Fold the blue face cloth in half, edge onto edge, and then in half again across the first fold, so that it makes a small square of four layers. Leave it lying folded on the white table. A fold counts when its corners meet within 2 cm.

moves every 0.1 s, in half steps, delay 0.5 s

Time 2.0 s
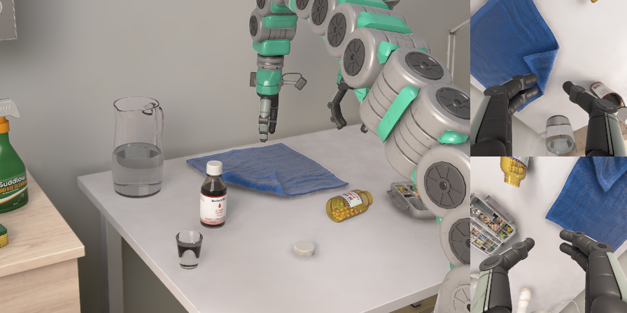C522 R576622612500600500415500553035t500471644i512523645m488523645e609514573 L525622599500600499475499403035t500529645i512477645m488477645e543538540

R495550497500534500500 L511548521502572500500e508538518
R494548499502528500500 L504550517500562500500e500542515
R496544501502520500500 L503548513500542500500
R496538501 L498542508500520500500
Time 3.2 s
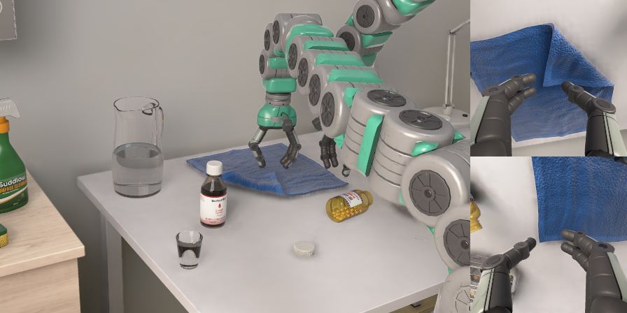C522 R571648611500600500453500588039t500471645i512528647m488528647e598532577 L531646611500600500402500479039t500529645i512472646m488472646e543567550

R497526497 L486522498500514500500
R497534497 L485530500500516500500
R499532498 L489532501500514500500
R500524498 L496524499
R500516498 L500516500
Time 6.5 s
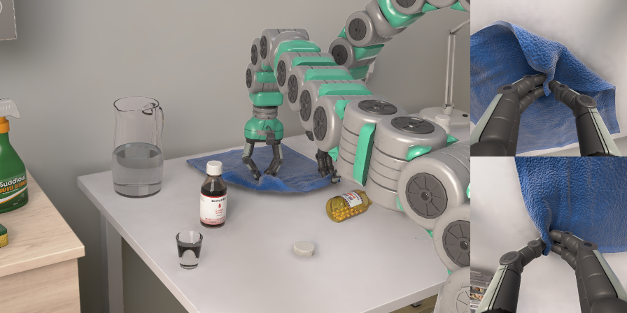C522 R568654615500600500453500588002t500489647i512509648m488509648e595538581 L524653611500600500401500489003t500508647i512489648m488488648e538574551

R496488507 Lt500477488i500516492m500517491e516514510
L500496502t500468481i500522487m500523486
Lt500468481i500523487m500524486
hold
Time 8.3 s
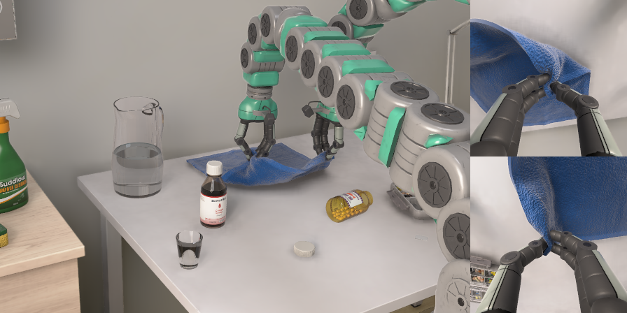C522 R564642621497600504452496588000t500493646i512508647m488508647e597532581 L519641612497600503405498468000t500510647i512494647m488494647e542563552

R473488551514496510500 L450482504521426499500
R473498551514498510500 L452492519521428497500
R473508551514498512500 L455508530524428496500
R473516549514498512500 L460518537526430496500
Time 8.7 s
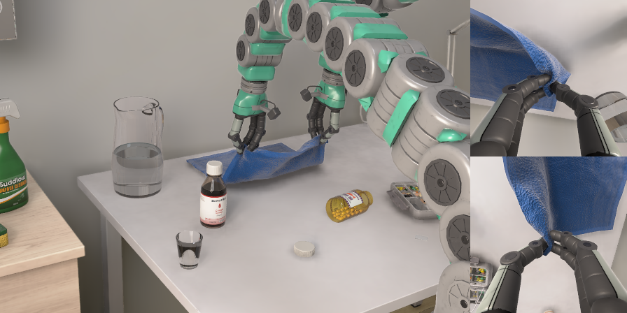C522 R560634628490599511451485586000t500493646i512508647m488508647e600528580 L512635607490599512431501428000t500509646i512495647m488494648e541547544

R476524547514496510500 L467526541528430495500
R478532544514496510500 L469532540529430493500
R479538542514498512500 L476540537529430491500
R480544538512498509500 L478544538529436491500
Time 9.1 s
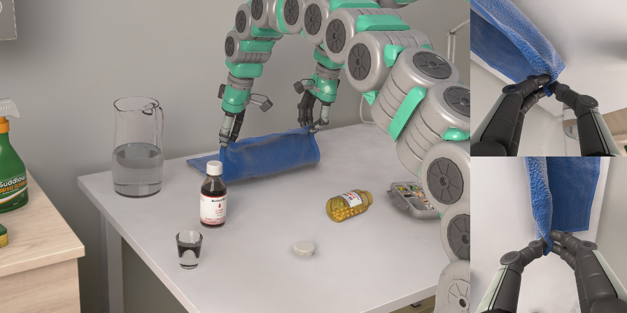C522 R554632639483597519451475583000t500493646i512508647m488508647e599529583 L501631609484597519476515404000t500509646i512495647m488494648e539544540

R480544538509498506500 L480546536520458495500
R483544535 L481544534511482499500
R484540529 L484540531
R488534524 L488534524
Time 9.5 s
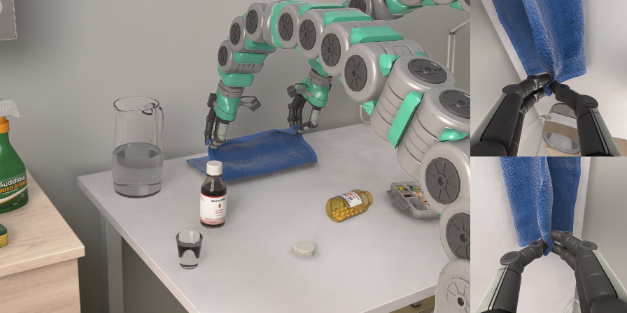C522 R549637649476593527451464579000t500493646i512509647m488508647e598536588 L494637617476593527525533409000t500509646i512495647m488494648e537551543

R492526516 L492524516500500500500
R495520511 L493520511
R497510505 L497512505
R500504502
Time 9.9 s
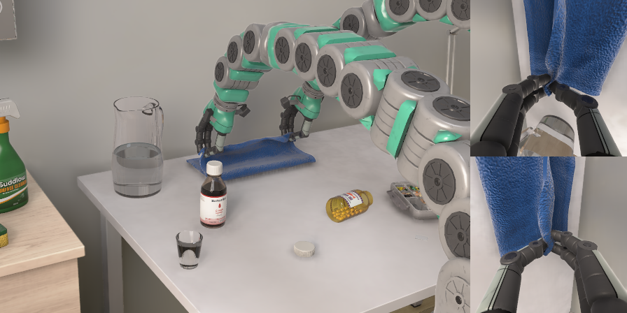C522 R545646656472591531451459577000t500493646i512509647m488508647e597545593 L490646625472591532548542423000t500508646i512495647m488494648e536562548

R500500500
hold
hold
hold
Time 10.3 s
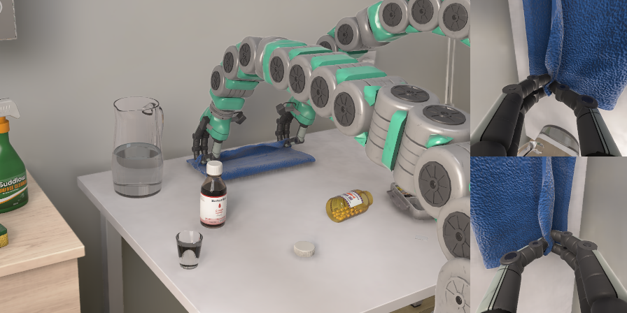C522 R543651660472591531452459577000t500493646i512509647m488508647e595552596 L488651628472591531548541423000t500508646i512495647m488494648e535572551

Rt500523486i500482490m500482490 L498500501t500476486i500517491m500518490
R500500502t500504495i500497496m500498496 Lt500494494i500500497m500501496
Rt500484499i500514499m500515499 L498500501t500514499i500483500m500484499
R497500503t500478500i500519500m500519500 L500500502t500520499i500479500m500480499
Rt500476501i500521500m500521501 L499500504t500523500i500477500m500477500
R500496502t500486501i500512501m500512501 L499498504t500513500i500486500m500486500
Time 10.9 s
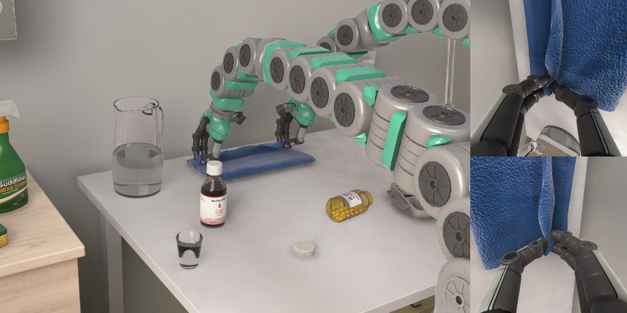C522 R543651660472591531452458577000t500493646i512509647m488508647e595552596 L488651628472591532548542423000t500508646i512495647m488494648e535572551

R499482504t500496500i500504500m500504500 L497484503t500504500i500495500m500495500
R499468506500502502500 L498470501t500499501
R502468499495512503500t500503500i500498500m500498500 L503468497
R509476490488528505500t500506499i500495499m500495499 L506472493
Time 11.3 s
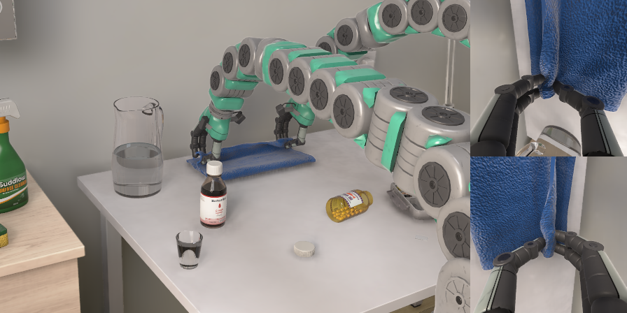C522 R543651660472591531452458577025t500478645i512521647m488521646e594553597 L488651628472591532548542423024t500522645i512480646m488480646e535573551

R512480486478548507500t500501500i500499500m500499500 L509474490
R512480485471566509500t500499500 L509474488
R515482483468576511500 L511474488
R515486483469578509500 L511476488
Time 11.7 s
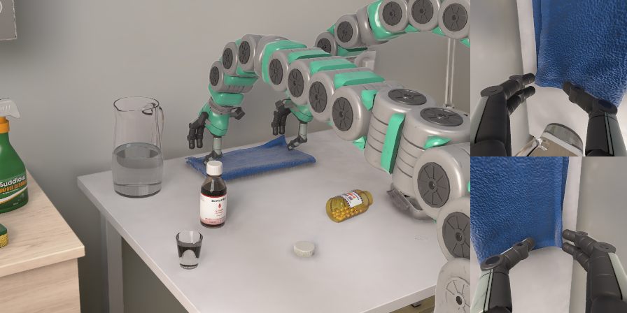C522 R543648661472591532452458577041t500470645i512529647m488529647e595551596 L487647629472591532548542423041t500530645i512471646m488471646e534573551

R512494485471580507500m500501500 L511476488
R510504486472580505500 L509472490
R503516495474580504500 L509472490
R499524506477578500500 L509476490
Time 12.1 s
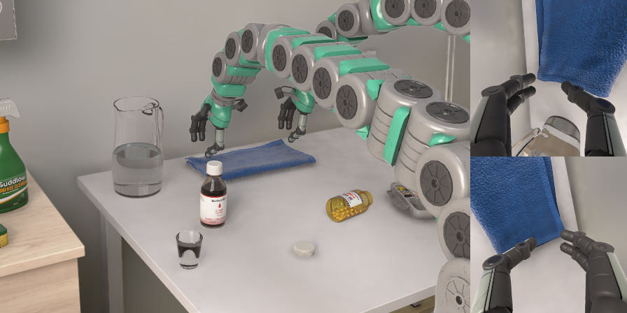C522 R545642658477594526488471595037t500472645i512527647m488527646e595546596 L489641627472591532548542423040t500529646i512472646m488472646e536563549

R492522508482570499500 L509480490
R492522508484560498500 L508482492
R494514507488546499500 L506484493
R497512505492534498500 L503488497
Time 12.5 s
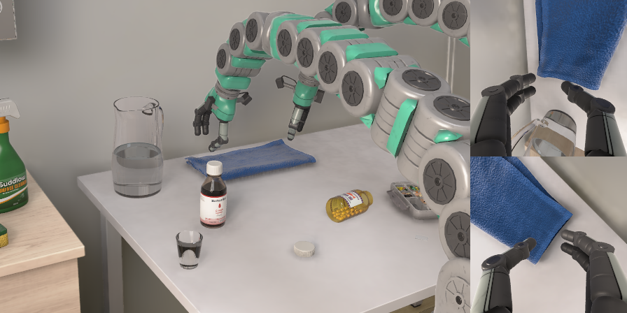C522 R548641655484597518537489592039t500472645i512527647m488527646e594547597 L491636625472591532548542423040t500529646i512472646m488472646e537558547

L502494499
R498500500500506500500
hold
hold
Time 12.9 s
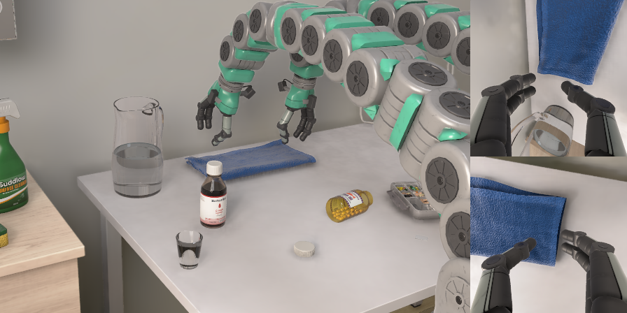C522 R547646656492599509580501560039t500472645i512527647m488528647e588559601 L493632623472591532548542423040t500529646i512472646m488472646e539551545

R500514500498498501500
R498528500497498503500
R500536500497498503500
R500534498499498504500
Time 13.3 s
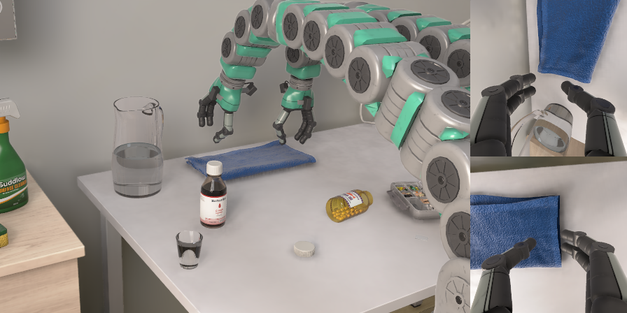C522 R546647656493599508586502551039t500472645i512527647m488528647e587561602 L493630622472591532548542423040t500529646i512472646m488472646e539551545

R500528498
R500518498
hold
hold
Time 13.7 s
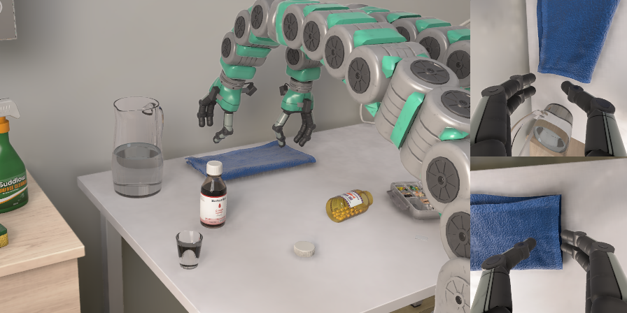C522 R546651656492599507586504551039t500472645i512527647m488528647e588564603 L493631622472591532548542423040t500529646i512472646m488472646e539551545

R496506499t500502501i500497500m500499501 L512486485499500498500
R494506499t500504500i500495500m500497501 L525472465495500495500
R493506496t500504500 L537458445490500491500
R493506496t500505500i500495500m500496501 L542454432486500490500
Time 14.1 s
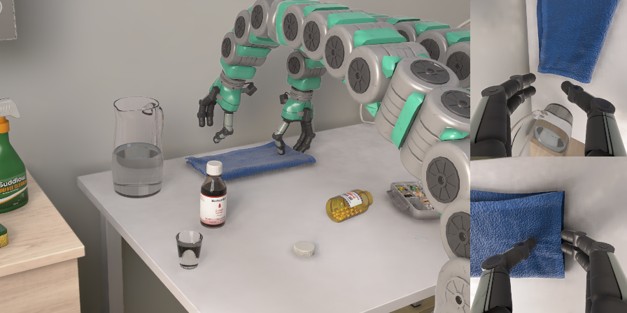C522 R546655656490599506585505552038t500472645i512527647m488527646e588565603 L493631622472591532548542423040t500529646i512472646m488472646e539551545

R493506496t500505500i500495500m500496501 L542450424486500490500
R493506496t500504500i500495500 L540454417486500488500
R493506496t500504500i500495500m500496501 L532456415486498488500
R493506496t500504501i500495500m500496501 L527460410486498488500
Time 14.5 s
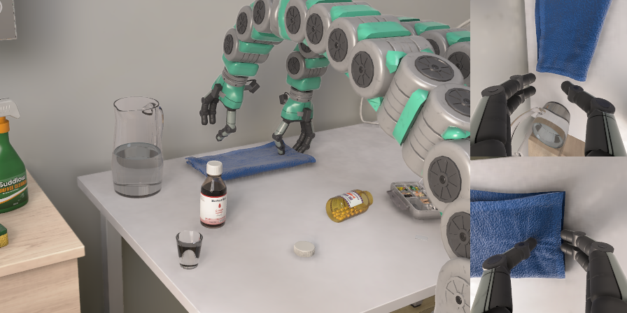C522 R546655656491599506585505552036t500473645i512525647m488526646e588566603 L496628619473591531548540422040t500529646i512472646m488472646e540546543

R493506496t500504501i500495500m500496501 L521464408486500488500
R493506496t500504501i500495500m500496501 L516468403485500488500
R493508496t500505500i500494500m500495500 L512472404485500488500
R493508496t500505500i500494500m500495500 L507474401485500488500
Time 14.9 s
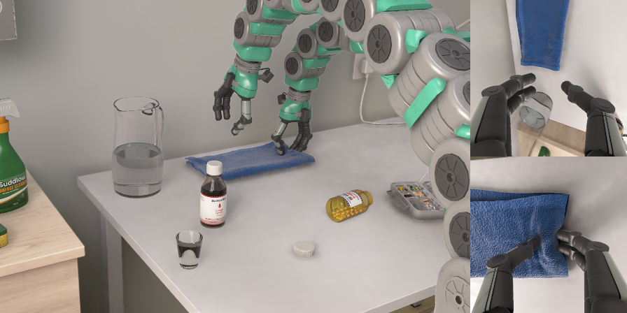C522 R545655655491599506585505552025t500479645i512520647m488522646e587566602 L504618604480595523551530419040t500529646i512472646m488472646e544530534

Rt500505500i500494499m500495500 L502476402486500488500
Rt500505500i500493499m500496500 L498480402486500488500
Rt500502500i500493499m500496500 L498484411486500488500
R500506502t500499500i500493499m500495500 L495490424488500491500
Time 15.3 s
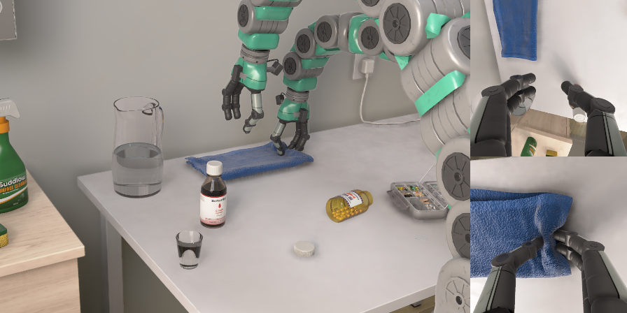C522 R543655654490599506585505552015t500484646i512515647m488518647e586566602 L509611585487598515553520418040t500529646i512472646m488472646e544518522

R500500500i500497499 L493494445491500494500
R498492500m500495500 L493494461493500496500
R495478497m500494500 L497496479495500497500
R493464496m500494499
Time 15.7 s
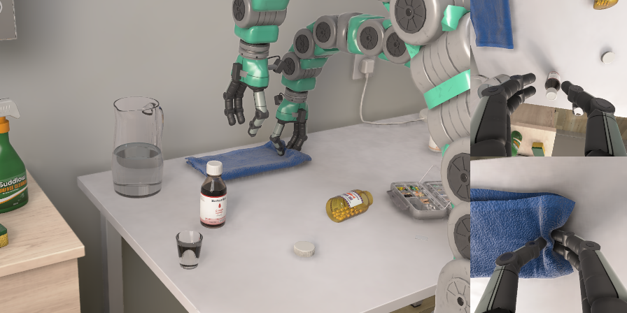C522 R542655654490599506585505552007t500489646i512512647m488514646e586566601 L511606564494600507554509416040t500529646i512472646m488472646e542509509

R491458496m500493499 L500502498
R493464496m500492499
R495480497
Rt500504499i500497499m500496499
